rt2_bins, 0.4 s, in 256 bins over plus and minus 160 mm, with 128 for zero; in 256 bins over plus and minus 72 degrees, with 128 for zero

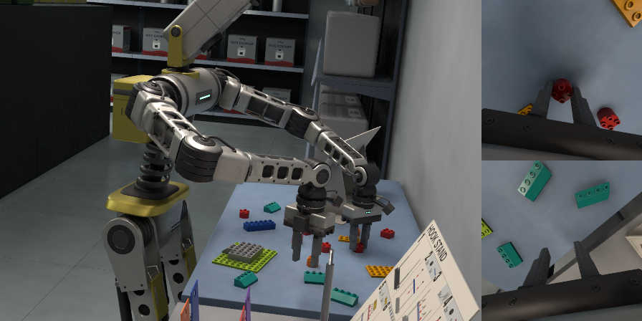R 469 -222 102, 0 0 -100, 94 -35 0, 39. L 550 164 19, 1 0 -100, -65 -76 0, 31. Base. Camera 725 -1656 675, -28 93 -23, 95 30 7

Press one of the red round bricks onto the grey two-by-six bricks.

0 128 128 128 128 128 128 164 126 126 142 128 128 128 208 128 128 128
